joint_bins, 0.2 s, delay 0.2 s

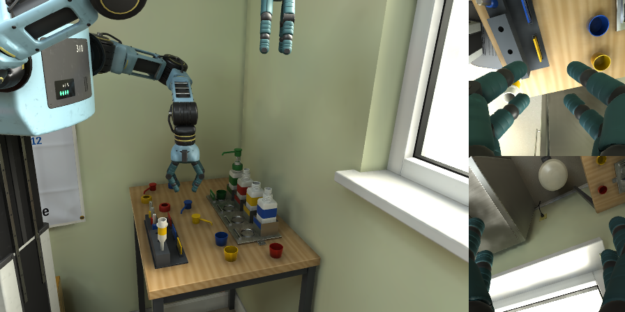R joints 123 -6 -130 16 -41 111 109, 576 -114 640, 0 0 -100, 0 100 0, 112, tips 19 -66 131, 19 66 131, -19 66 131, -19 -66 131. L joints 74 55 -103 125 -114 75 83, 348 178 227, 0 1 -100, 99 16 1, 36, tips 19 26 131, 19 -26 131, -19 -26 131, -19 26 131. Torso joints 911. Base. Camera 553 -787 642, -6 95 -31, 100 7 4

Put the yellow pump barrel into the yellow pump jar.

128 127 125 127 131 128 128 255 128 128 128 128 128 128 128 128 128 128 128 128 126 111 128 129 126 134 145 83 128 128 128 128 128 128 128 128 128 128 128 128 128 128 128 128
